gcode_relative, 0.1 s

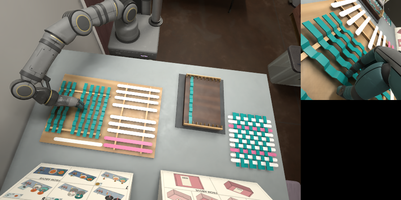R 543 -153 31, 0 1 -100, 3 100 1, 11, tips 13 23 105, 13 56 105, 5 37 62. Base. Camera 708 170 690, -33 1 -94, -10 99 5

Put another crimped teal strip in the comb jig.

G91 G1 X0.0 Y0.0 Z0.0 A0.0 B0.0 C0.0 S10.9
